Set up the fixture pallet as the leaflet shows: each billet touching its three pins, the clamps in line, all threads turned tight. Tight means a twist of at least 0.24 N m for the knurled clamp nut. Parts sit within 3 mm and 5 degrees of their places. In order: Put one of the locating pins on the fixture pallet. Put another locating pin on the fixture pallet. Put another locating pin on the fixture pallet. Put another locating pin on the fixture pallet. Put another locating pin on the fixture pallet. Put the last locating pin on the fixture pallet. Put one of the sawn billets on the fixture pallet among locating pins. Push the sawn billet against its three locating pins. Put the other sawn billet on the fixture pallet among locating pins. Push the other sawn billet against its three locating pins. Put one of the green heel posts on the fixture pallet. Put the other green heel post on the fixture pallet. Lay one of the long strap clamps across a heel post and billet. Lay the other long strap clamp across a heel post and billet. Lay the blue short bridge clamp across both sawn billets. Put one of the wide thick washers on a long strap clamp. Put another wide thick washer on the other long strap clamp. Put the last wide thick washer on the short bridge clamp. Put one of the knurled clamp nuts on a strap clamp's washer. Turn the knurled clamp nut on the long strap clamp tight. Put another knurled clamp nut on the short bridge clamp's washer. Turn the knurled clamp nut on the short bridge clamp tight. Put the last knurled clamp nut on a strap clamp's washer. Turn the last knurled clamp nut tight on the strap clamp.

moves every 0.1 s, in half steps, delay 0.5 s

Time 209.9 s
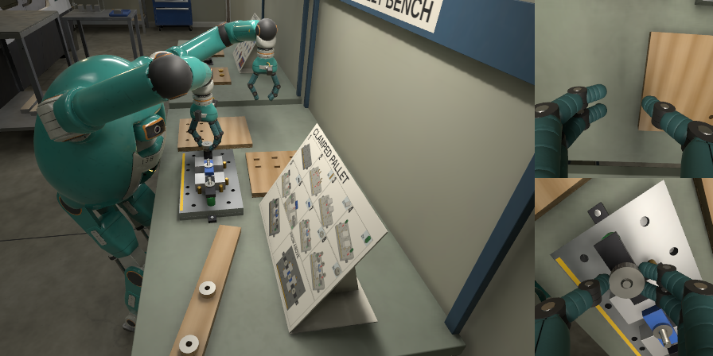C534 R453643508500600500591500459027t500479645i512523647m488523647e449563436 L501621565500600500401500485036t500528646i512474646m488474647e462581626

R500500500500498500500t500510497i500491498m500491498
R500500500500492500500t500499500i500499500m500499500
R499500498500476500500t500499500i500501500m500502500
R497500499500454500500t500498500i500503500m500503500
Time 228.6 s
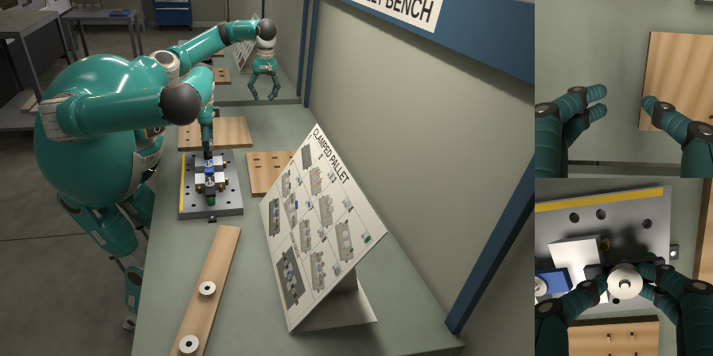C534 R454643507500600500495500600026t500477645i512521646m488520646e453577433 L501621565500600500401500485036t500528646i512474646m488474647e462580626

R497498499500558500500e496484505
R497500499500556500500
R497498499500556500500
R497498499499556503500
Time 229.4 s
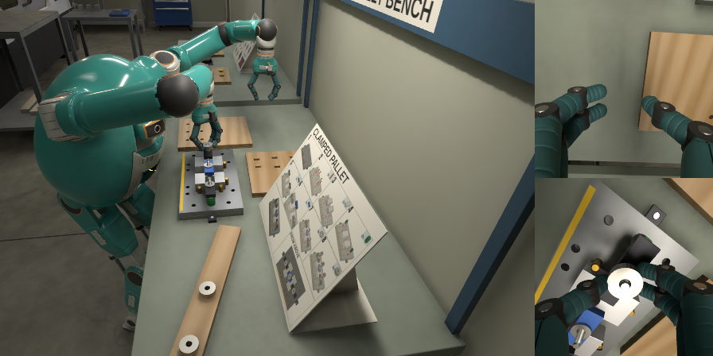C534 R454643507500600500571499570026t500478645i512521646m488521646e452572434 L501621565500600500401500485036t500528646i512474646m488474647e462581626

R498500501501558502500
R497500499500550500500t500522491i500481493m500480493
R499500498498534501500
R498500497498524501500
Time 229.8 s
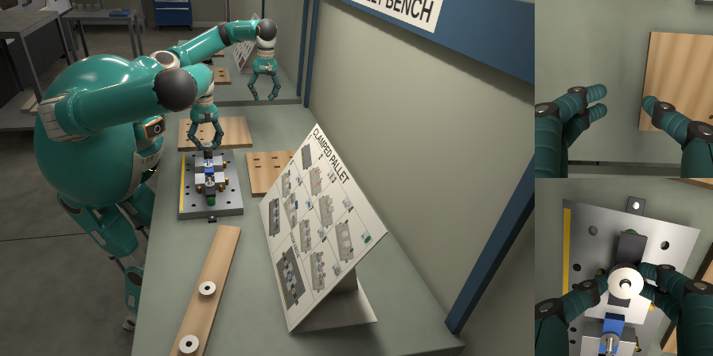C534 R454643507500600500595500531026t500478645i512521646m488521647e451568435 L501621565500600500401500485036t500528646i512474646m488474647e462581626

R497500495498520501500i500484494m500478492e497490502
R499500498500498500500
hold
hold
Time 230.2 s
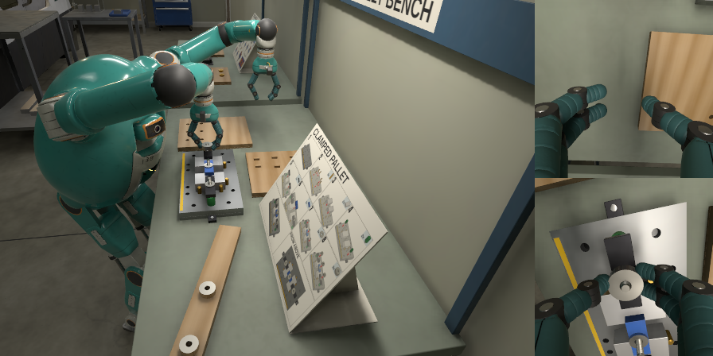C534 R454643508500600501600500499025t500479645i512519646m488523647e451567435 L501621565500600500401500485036t500528646i512474646m488474647e462581626

hold
hold
Rt500518493i500487495m500481493
Rt500508498i500494499m500492498
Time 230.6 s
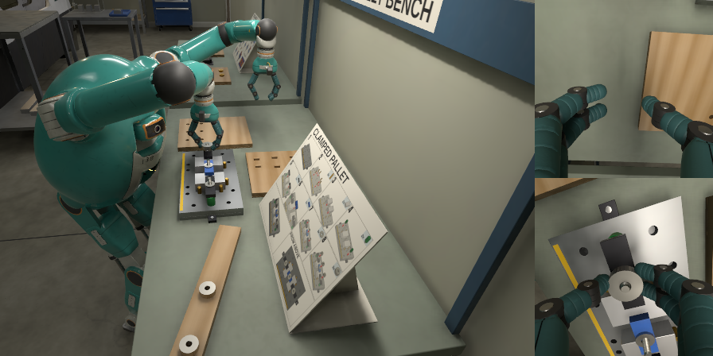C534 R454643508500600500600500494025t500478645i512519646m488523647e451566436 L501621565500600500401500485036t500528646i512474646m488474647e462581626

Rt500499500i500501500m500501500
Rt500498500i500502500m500502500
Rt500497500i500503500m500502500
Rt500496500i500503500m500503500
Rt500490500i500512500m500509500
Rt500489500i500514499m500510499
Ri500510499
Ri500504500
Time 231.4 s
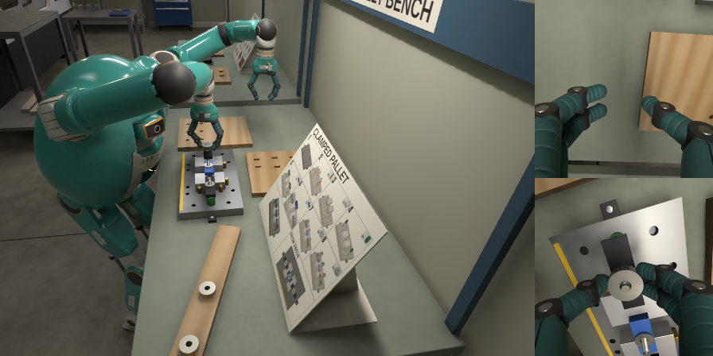C534 R454643508500600500600500494029t500476645i512521647m488525647e451566436 L501621565500600500401500485036t500528646i512474646m488474647e462581626

R500498500m500501500
R500482500
R501462497
R506458464500498500500
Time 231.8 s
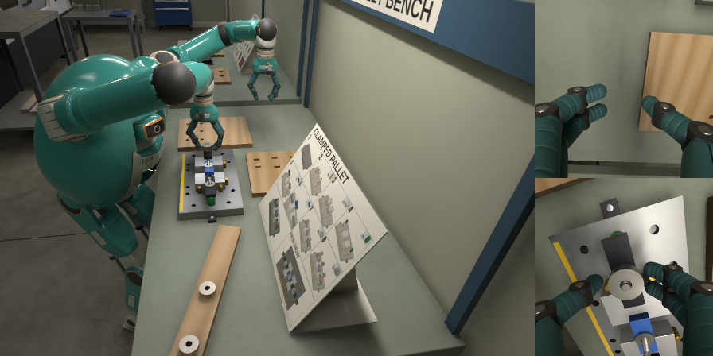C534 R453643508500600500600500494050t500466645i512533646m488533647e451566436 L501621565500600500401500485036t500528646i512474646m488474647e462581626

R512466417500496500500
R514480386500494500500
R514492374500494500500
R516498373498494501500
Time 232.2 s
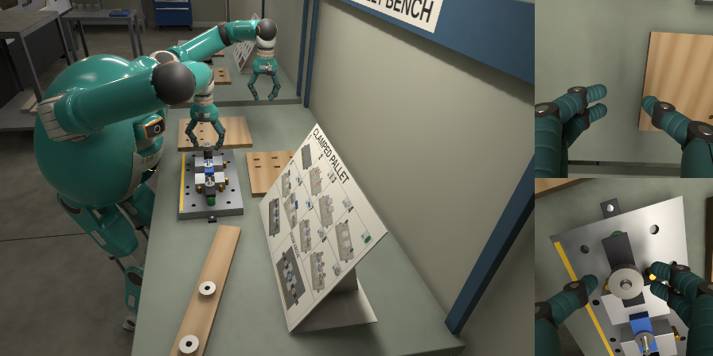C534 R454641508500600500600500494054t500464645i512535647m488536646e450564435 L501621565500600500401500485036t500528646i512474646m488474647e462581626

R515500373498494501500e431514399
R515500373498494501500e424514408
R515500373498494501500e421516417
R516500373497494499500e421518429
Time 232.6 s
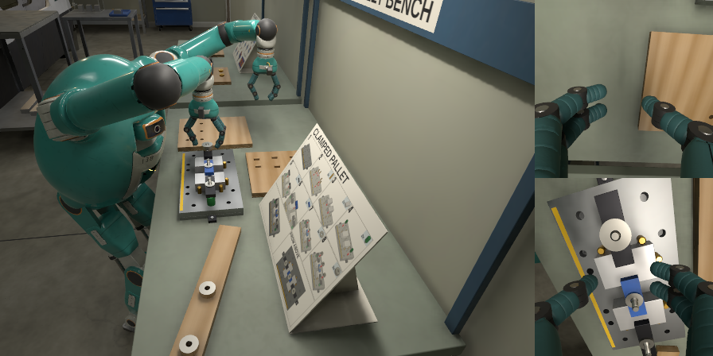C534 R456635490500600501600500497054t500464645i512535647m488535646e441565414 L501621565500600500401500485036t500528646i512474646m488474647e462581626

R515500373497494499500e420516439
R515500373497494499500e422512450
R514502374498494501500e427514458
R514500374500494500500e433510468
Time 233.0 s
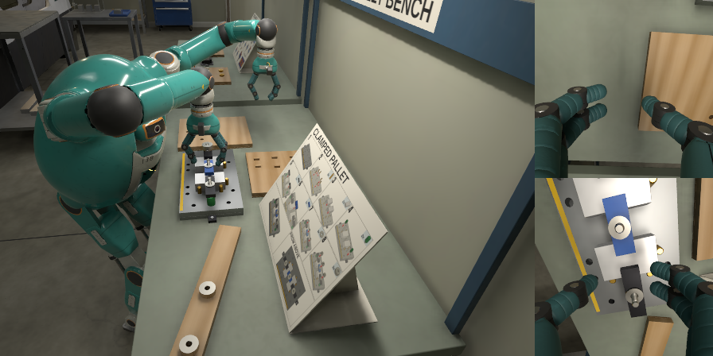C534 R459634463500600501600500502054t500464645i512535647m488535646e425568394 L501621565500600500401500485036t500528646i512474646m488474647e462581626

R514500374500494500500
R515498373497492499500
R515500376497492499500
R515502376497494499500
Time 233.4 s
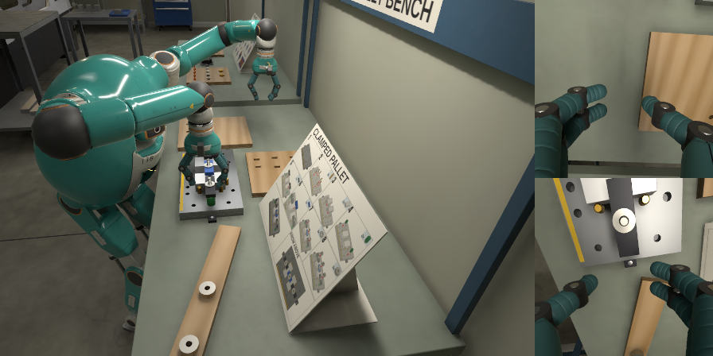C534 R462635439500600500600500506054t500464645i512535647m488535646e412571384 L501621565500600500401500485036t500528646i512474646m488474647e462581626

R514506374497494499500
R514522378498494501500
R513540388498494501500e503512498
R510558421497494499500
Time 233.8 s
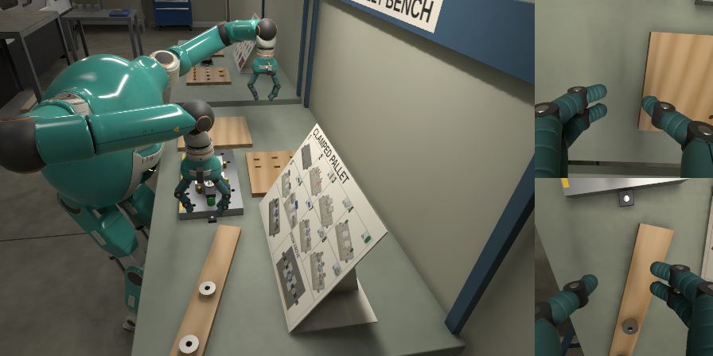C534 R465634412500600501599500511054t500464645i512535647m488535646e399574378 L501621565500600500401500485036t500528646i512474646m488474647e462581626

R506564456
R502548485499498498500
R501518497
hold
